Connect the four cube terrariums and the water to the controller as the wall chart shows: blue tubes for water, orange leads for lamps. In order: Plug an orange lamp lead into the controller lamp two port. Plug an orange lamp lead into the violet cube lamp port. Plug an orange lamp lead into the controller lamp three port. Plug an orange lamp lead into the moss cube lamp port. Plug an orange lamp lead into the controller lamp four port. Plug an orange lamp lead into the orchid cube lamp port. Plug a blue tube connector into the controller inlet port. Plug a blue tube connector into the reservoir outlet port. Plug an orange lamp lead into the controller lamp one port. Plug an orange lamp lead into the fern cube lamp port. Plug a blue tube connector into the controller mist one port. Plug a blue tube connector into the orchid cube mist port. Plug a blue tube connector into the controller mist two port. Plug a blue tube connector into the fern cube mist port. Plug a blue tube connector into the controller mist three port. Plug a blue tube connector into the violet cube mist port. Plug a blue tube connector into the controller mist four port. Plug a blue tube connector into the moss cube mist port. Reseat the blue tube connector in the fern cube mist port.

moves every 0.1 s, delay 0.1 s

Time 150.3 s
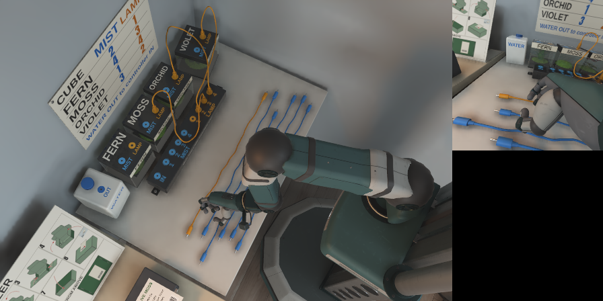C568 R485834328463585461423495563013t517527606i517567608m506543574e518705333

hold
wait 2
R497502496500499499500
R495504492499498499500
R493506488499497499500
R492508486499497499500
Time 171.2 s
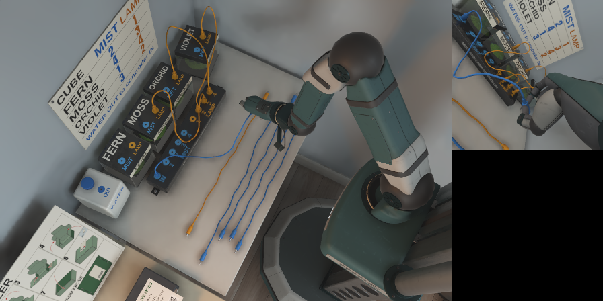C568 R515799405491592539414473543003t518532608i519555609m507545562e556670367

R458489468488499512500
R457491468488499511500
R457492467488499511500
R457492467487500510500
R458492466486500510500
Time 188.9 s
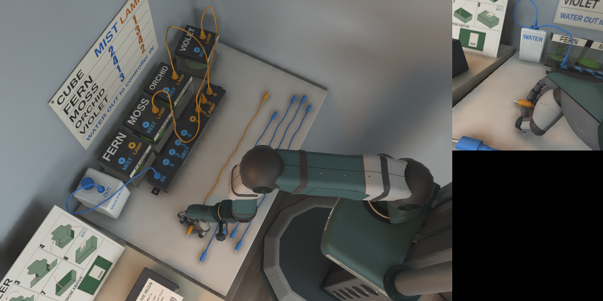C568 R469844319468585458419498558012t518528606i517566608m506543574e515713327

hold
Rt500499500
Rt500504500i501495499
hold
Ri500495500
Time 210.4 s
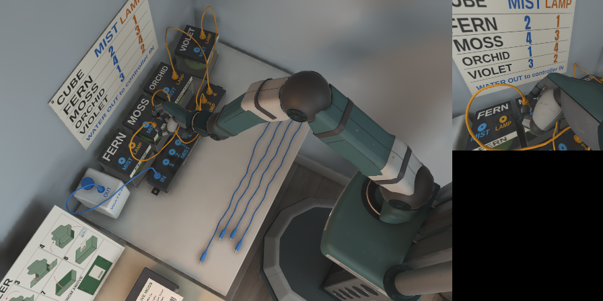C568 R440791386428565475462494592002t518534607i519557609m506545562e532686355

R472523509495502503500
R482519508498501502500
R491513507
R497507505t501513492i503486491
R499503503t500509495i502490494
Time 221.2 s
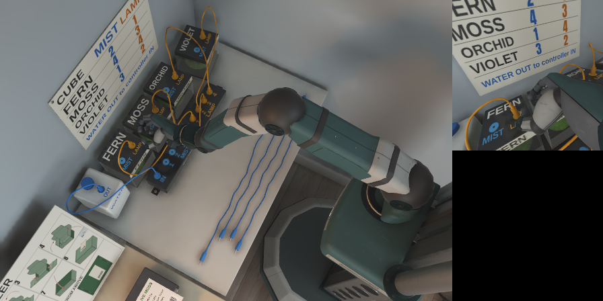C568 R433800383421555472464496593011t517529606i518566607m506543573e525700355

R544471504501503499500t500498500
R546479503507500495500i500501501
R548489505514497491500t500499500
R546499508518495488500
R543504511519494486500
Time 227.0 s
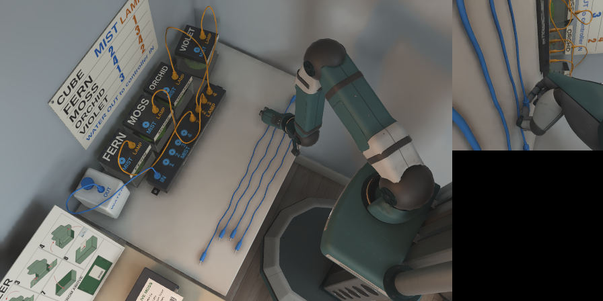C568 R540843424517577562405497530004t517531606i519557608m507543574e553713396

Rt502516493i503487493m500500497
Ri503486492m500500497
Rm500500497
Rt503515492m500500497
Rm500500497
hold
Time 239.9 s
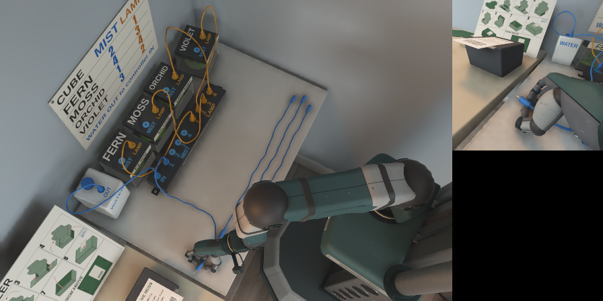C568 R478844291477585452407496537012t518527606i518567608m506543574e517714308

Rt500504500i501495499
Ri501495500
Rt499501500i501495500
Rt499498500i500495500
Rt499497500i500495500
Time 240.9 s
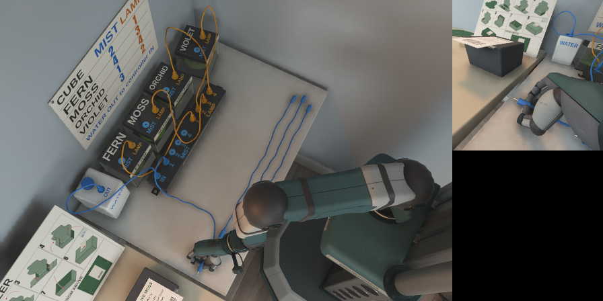C568 R478844291477585452407496537001t518534605i519557607m507543572e517714308

Rt501505499m500500497
Rm500500497
Rm500500497
R500493500
R500480501m500500497
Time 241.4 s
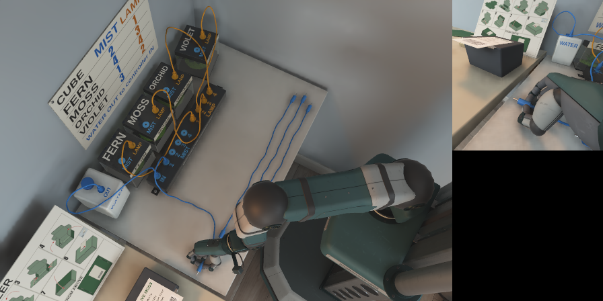C568 R478844291477585452407496537001t518535605i519557608m507543567e517714308

R501466505502499501500
R502456511505498502500
R503452519508497503500t501506497i502492496m500501498
R503454526511496503500t501507497i502491495
R504456530513495504500t501509496i502489494
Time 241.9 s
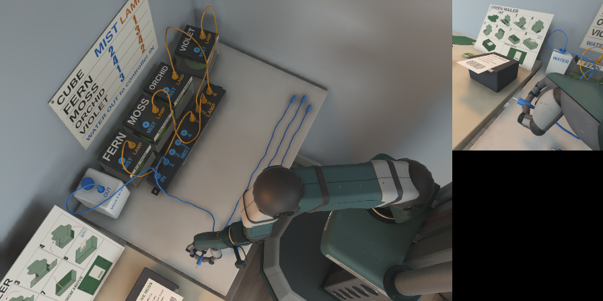C568 R479826296476587457406491534001t518535606i519557608m507544564e522696312

R504458532515495504500t501511495i501488493
R504459534515495504500t502512494i502487492m500501500
R504460536516496504500t502514492i500485490
R503464539516497503500
R502470543517498503500t504516492i503485491
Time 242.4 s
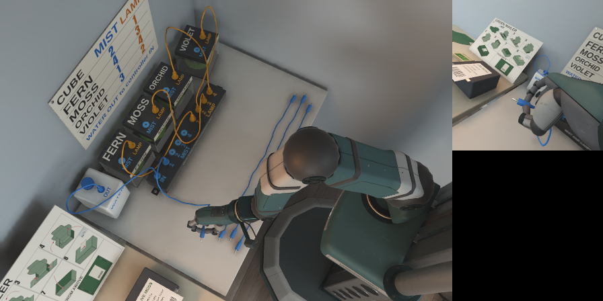C568 R480804314471593479405476522001t517535606i519556608m507545563e534675323

R500477546517498502500
R498484549517499501500
R498488552517500501500
R498490553517501500500
R498490554517501500500
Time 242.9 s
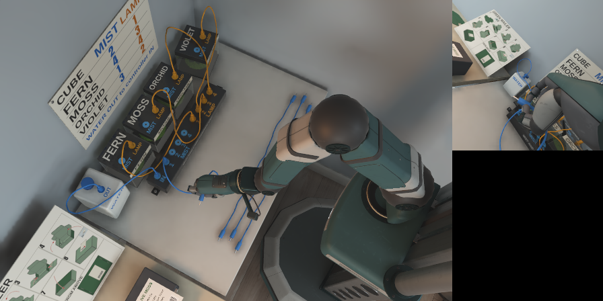C568 R479792339467594507406467510001t518535606i518556608m507545563e544666333

R498490554517501499500
R498490553517500498500
R498491553517500497500
R498491554517500497500
R498491554517500497500
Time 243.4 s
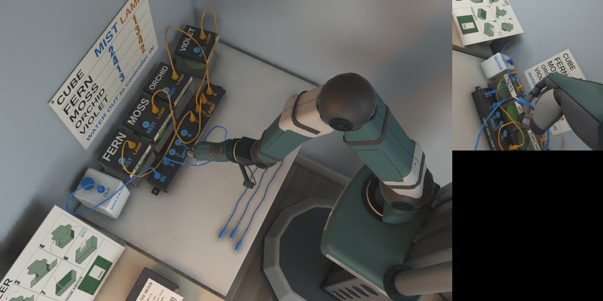C568 R477787367469588535406467500001t518535606i518556608m507545563e548665343

R497491553518499496500
R495493553518499495500
R489497552517498494500
R482501550517497494500
R476505547518496494500
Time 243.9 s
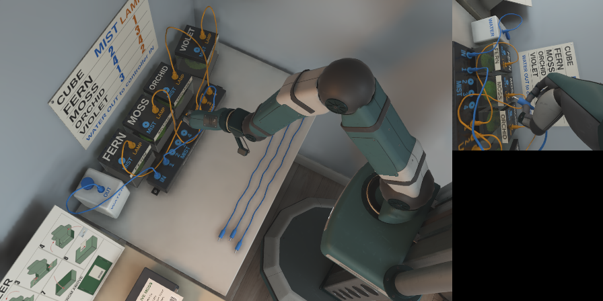C568 R474783395474575561404476488001t518535606i518556608m507545563e548668352

R472508544518495494500
R469511543517494493500
R468512542516495493500
R469514538514495494500
R470516532511496496500
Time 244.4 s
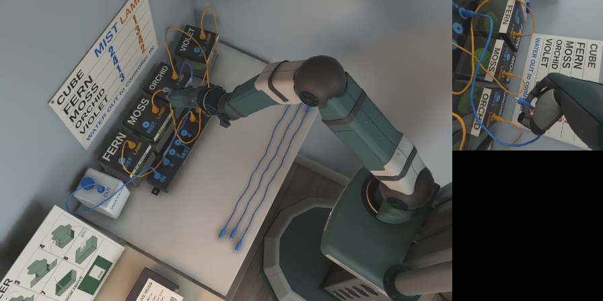C568 R458787419476556579403494475001t518535606i518556608m507545563e539682362

R475516523507498498500
R481514514
R488510507
R493506502
R497503500t502511494i503488492m500500499
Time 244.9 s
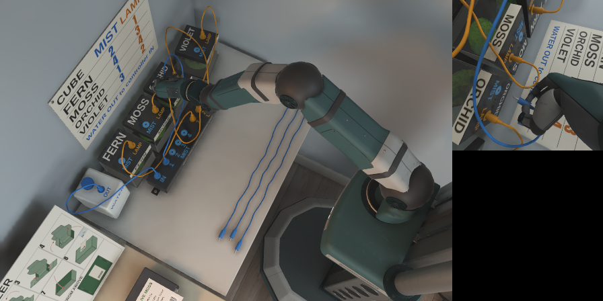C568 R447793431475548584404500471001t518535606i518556608m507545563e533696368

Rt502507497i502491495
Rt502506497i502492495
hold
Rt500507497
hold
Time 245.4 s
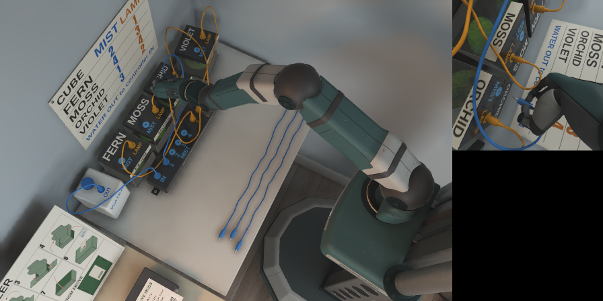C568 R446794431475548584404500471001t519534606i519556608m507545562e533697368

hold
hold
hold
hold
R500504500503499501500
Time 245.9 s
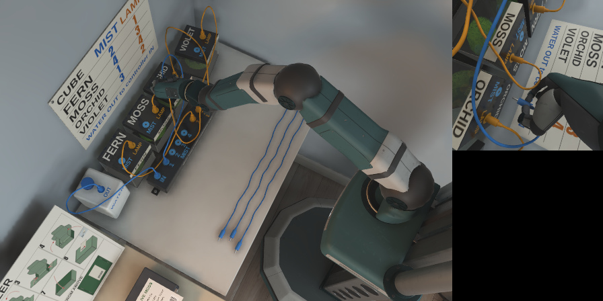C568 R446794431475548584404500471001t518534606i519556608m507545562e533697368

R500509499506498502500
R500514499508498503500
R500515499508498503500
R500514499507498503500t501508496i501491495m500500501
R500511499505499502500t501510495i501490494
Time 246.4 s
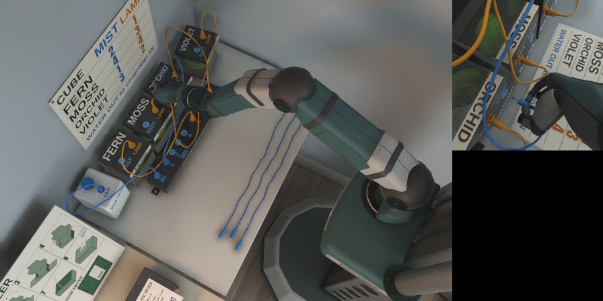C568 R446799431471539587405499469001t518534606i519556608m507545562e531702369

R500508499503499501500t501512494i502488493
R500505500t502513493i503487492
R500504500t502515492i503486491
R500504500t502516491i503484490
R500505500
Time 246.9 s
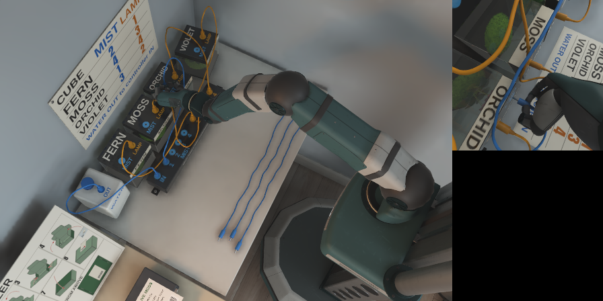C568 R446803431469534589405499468001t517535606i519556608m507545563e529707369

R500505500
R501504499500500500500
hold
hold
hold
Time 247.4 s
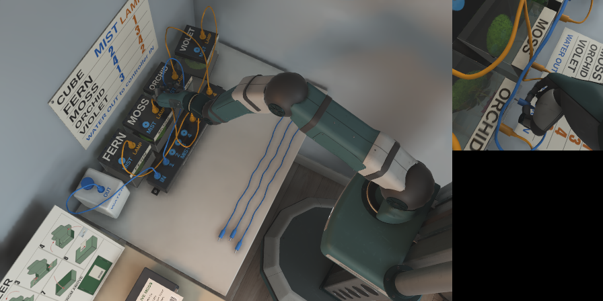C568 R446804431469534589405498468001t517535606i519556609m507545563e529708369

R501504500t503518490i503482488
R501507500
R501509501t503519489i503482487
R500508501
R501509500
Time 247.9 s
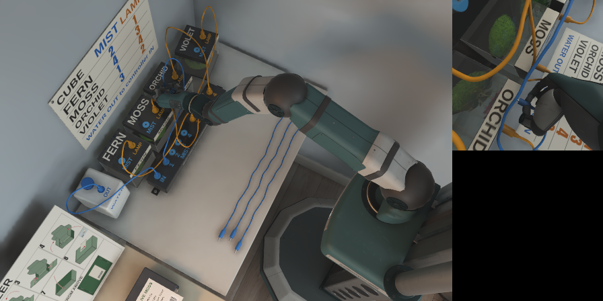C568 R446805431469534589405498468001t516535606i519556609m507545563e529709370

R501510500
R501510501
R501511501
R501512501
hold
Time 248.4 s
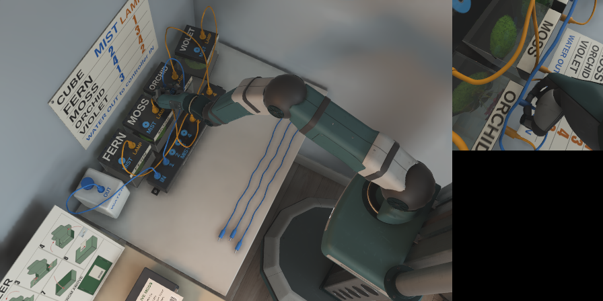C568 R445806431469533589405498468000t514535606i519556609m507545563e528711370

R501510501
hold
hold
R501502501t505516491i503484489
R502498501t504506497i501495495m500499505
R501497501t503496500i499507498m500500507
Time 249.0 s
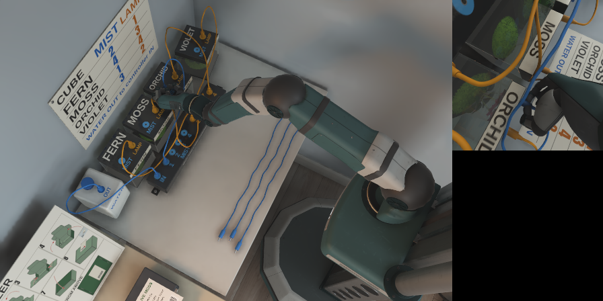C568 R446807431469534589405498468001t515535606i519556608m507545563e528711370

R501498501t502493499i498512499m500499509
Rt501490501i498512500m499499507
Ri498510501
Rt500497501i499506500
Rm500500501
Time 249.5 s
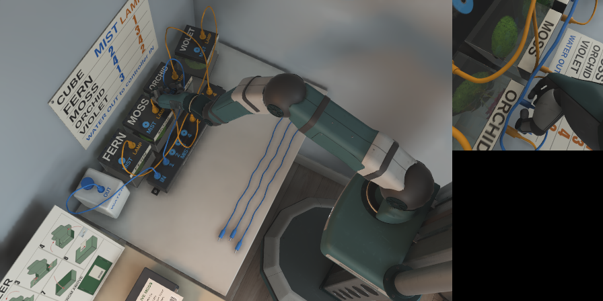C568 R446806431469534589405499468016t517525606i517570608m506543574e529710370

hold
hold
R504495488500499500500t500502500i500496500
R509490474500497500500
R514484462500496500500i500496500
R518481456500496500500t500502499i500499499m500500499
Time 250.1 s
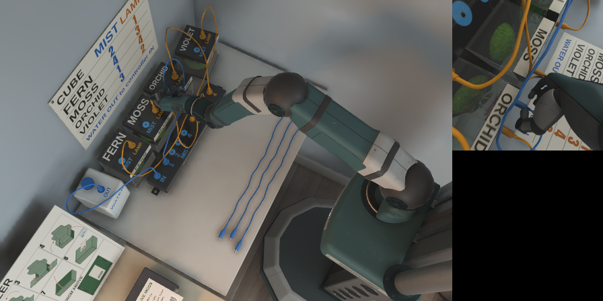C568 R448804426468534588406499466014t517527606i517569607m506543574e529706368

R522478456500496500500t501507498i501496498m500500497
R528477464499497500500t501510497i501492497
R539483481496501500500t500497501i500501501m500500501
R548492498492506499500t500494502i500502502
R552500510490509498500i499504502
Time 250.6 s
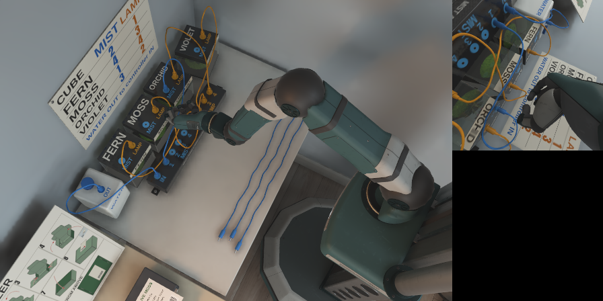C568 R462794407463536586408498461004t518534604i518563605m506543572e533689361

R552505516489511498500
R552507519488513499500
R552508519488513499500
R552508519489514499500
R552509519489515499500
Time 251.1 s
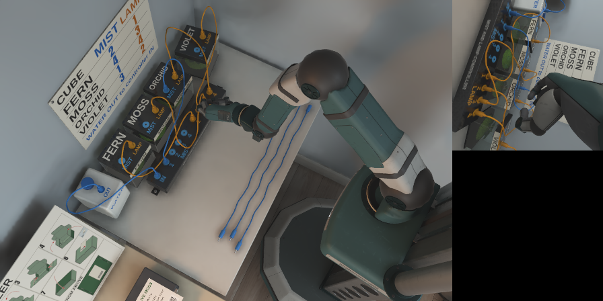C568 R489796414481554582402495481013t518527606i517567607m506543574e543680366

R552510519489515500500
R552513519489516500500
R550515520489516500500
R549517519489517500500
R549518519489517501500
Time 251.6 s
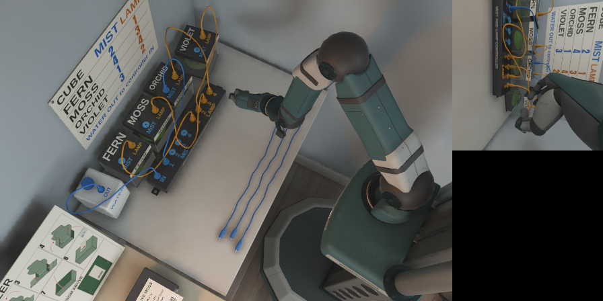C568 R516803423502570572401494509013t518527607i517567607m506543574e553678375

R550519519489518501500
R549520519490518502500
R549520519490518502500
R549522518490518502500
R546525517491517502500
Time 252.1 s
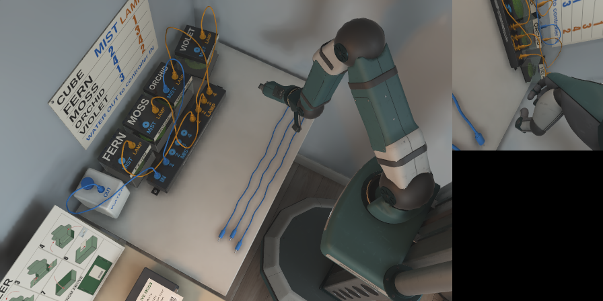C568 R541814432520583553409496541013t518527607i517567607m506543574e564682386

R537531513494514502500
R525534509496510502500
R513529505
R506521502
R502512500
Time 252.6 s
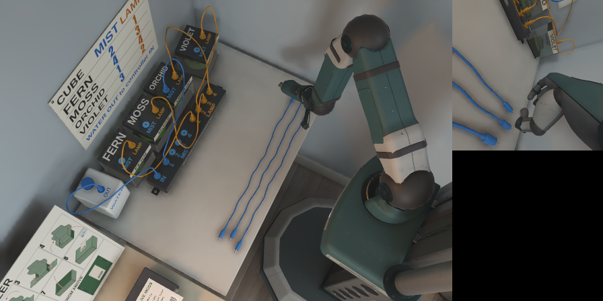C568 R557830438527588538420499560013t518527607i517567607m506543574e570694397

R500506500500500500500
R500502500
R500501500
hold
hold
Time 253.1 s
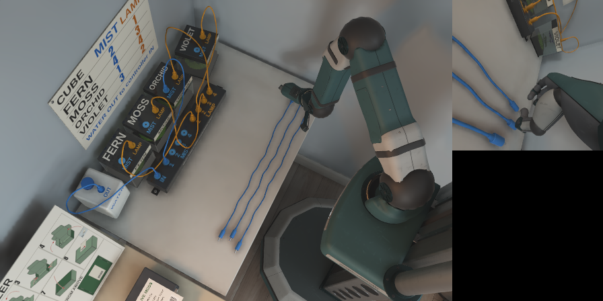C568 R557833438527588538420499560013t518527607i517567607m506543574e570697399

hold
R496490501501500501500t498489501i498512500
R492480502503500502500t497485510i497520514
R488471504505499504500t498478516i497524518
R486470505506499504500t502480515i500516514
R487484504506499504500t501486508
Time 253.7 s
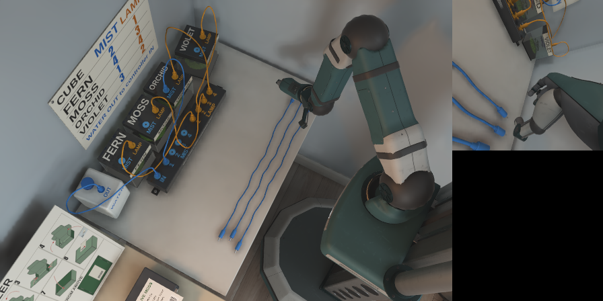C568 R554824439524587543420492559043t515509620i514591624m506544574e570692396

R489503504505500504500i501503501
R493513503t499497501
R497514501501500501500
R500509499t499499500
R500504499
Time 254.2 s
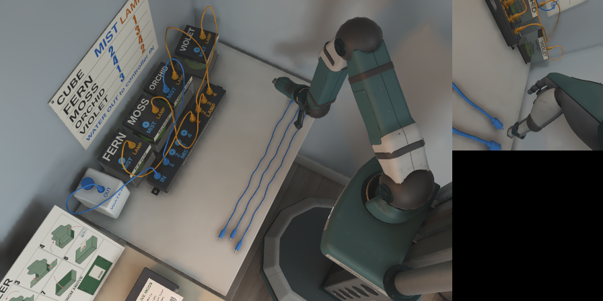C568 R550826441519586548420486558057t516497625i515596626m506544574e567695396

R500502500
hold
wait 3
R501501499t500507499i500492496
R502502499499500499500t500511493i500489492
R504503499498500499500t500512489i500488487
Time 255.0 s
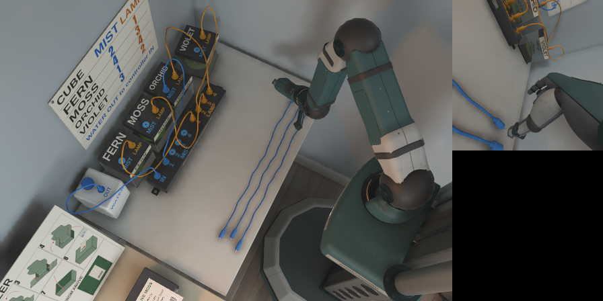C568 R550827441519586548420485558054t516499625i515593625m506544574e567696397

R505504499498500499500t500511484i501489485
R505505498498500498500t500510487i501490489
R505504498498500498500t501512492i501490495
R505504498498500499500t501510497i501491499
R505504498498501499500t501504499i501495500
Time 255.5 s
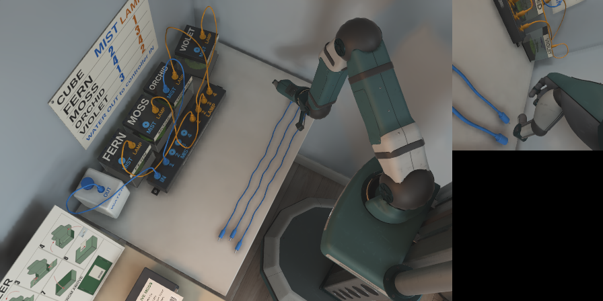C568 R552829440522587545420490559025t516518607i516574608m506544574e568696397

R505504498498500498500i500496500
R505504498498500498500i500498500
R505505498498500498500t500501500
R505505498497501499500t500504500
R505504498498501499500t500503500
